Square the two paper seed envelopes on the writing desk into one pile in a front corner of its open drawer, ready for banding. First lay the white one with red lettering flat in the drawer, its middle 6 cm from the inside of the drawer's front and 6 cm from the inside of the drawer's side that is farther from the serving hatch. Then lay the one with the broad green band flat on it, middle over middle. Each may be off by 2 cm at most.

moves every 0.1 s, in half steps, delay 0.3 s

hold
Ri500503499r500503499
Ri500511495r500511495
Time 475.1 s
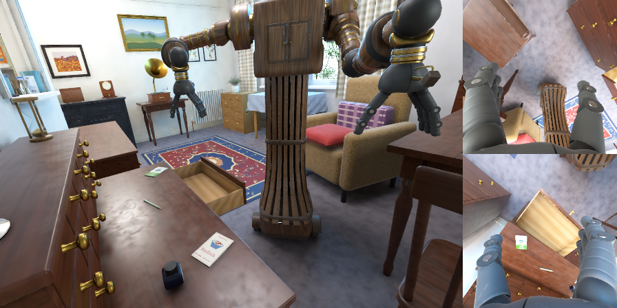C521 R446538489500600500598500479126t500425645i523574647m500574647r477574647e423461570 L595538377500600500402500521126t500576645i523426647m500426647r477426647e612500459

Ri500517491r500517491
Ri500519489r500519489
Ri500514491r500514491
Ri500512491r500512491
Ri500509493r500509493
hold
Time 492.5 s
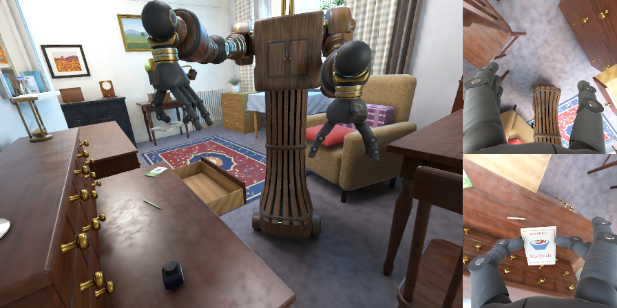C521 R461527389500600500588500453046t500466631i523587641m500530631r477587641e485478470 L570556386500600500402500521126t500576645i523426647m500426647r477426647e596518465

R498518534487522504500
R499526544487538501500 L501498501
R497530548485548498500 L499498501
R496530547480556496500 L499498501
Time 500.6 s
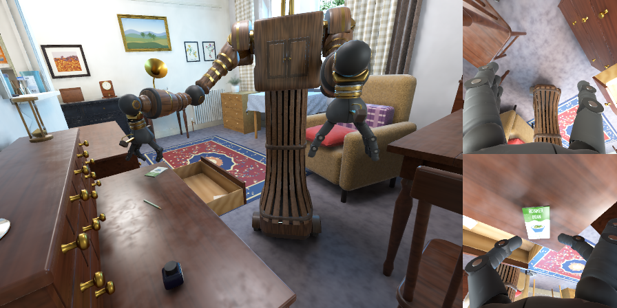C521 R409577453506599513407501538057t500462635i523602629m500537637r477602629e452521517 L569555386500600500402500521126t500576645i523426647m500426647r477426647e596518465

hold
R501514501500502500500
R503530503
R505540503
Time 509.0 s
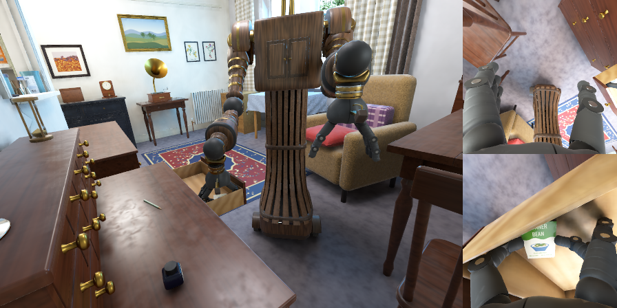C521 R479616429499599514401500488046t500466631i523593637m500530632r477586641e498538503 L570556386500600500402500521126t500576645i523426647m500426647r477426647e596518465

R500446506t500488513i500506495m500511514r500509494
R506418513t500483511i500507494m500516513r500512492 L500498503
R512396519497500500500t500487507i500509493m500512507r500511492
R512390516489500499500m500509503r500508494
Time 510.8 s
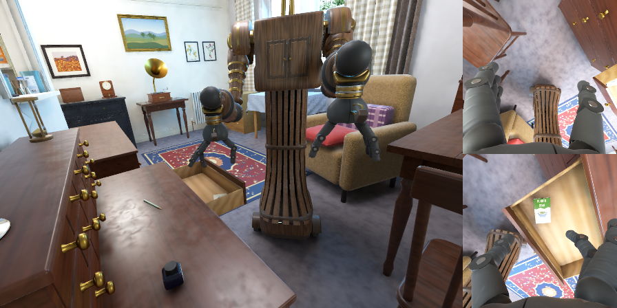C521 R481576434501600496401500487088t500447645i523602629m500552647r477602629e497545515 L570556386500600500402500521126t500576645i523426647m500426647r477426647e596518465

hold
L500498500
hold
L497500500
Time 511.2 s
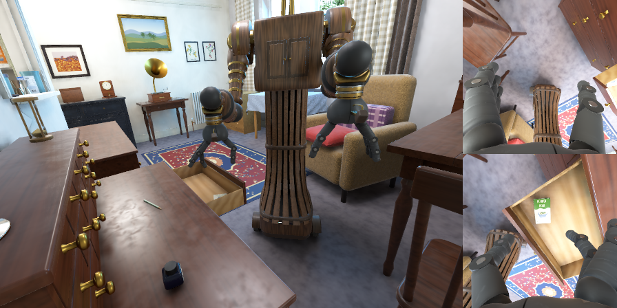C521 R481576434501600497401500487088t500447645i523602629m500552647r477602629e497545515 L570556385500600500402500520126t500576645i523426647m500426647r477426647e596518465

hold
hold
hold
hold
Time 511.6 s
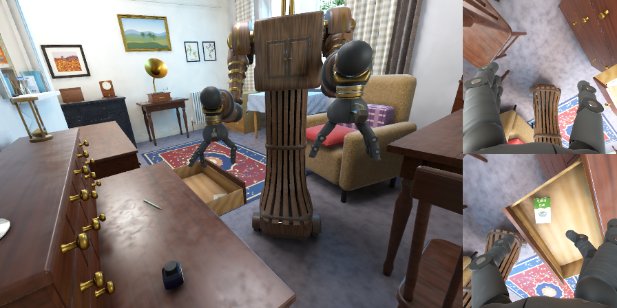C521 R481576434501600496401500487088t500447645i523602629m500552647r477602629e497545515 L570556386500600500402500521126t500576645i523426647m500426647r477426647e596518465

hold
hold
hold
R503498500
hold
hold
hold
hold
hold
hold
hold
hold
R501500499
hold
hold
hold
R499498501500502500500
hold
L499498501
hold
hold
hold
L500498503
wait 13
L501498501
R503500500 L503498500
R501500499
hold
hold
hold
R501500501 L500500500
L500500500
R499500501 L499500501
hold
L499498501
hold
hold
R500498500 L500498500
R499500501 L497500500
L497500500
R499498501
hold
hold
hold
hold
R503500500 L503500500
L503498503
R501498501
L500498500
L500502497
R501500499
L501498501
hold
hold
hold
hold
hold
hold
R500498503 L500498503
R499498501500500500500 L499498501
R499500501 L496500498
R499500501
hold
hold
hold
R500500500 L501500501
R501500499
hold
hold
hold
R500498503
hold
hold
hold
hold
hold
hold
hold
hold
hold
L500498500
R500498500
L501498501
R500500500
R500500500 L497500500
R499500501
hold
hold
hold
hold
L503500500
R503498500
hold
L500498500
hold
L499498501
L503500500
R500500497
hold
hold
L499498501
hold
hold
hold
hold
hold
R500500500 L499498501
R499500501 L496500498
hold
hold
hold
hold
R500500500 L501500501
R501500499
hold
hold
hold
hold
hold
R500498503
hold
R500498500
R502500496
done
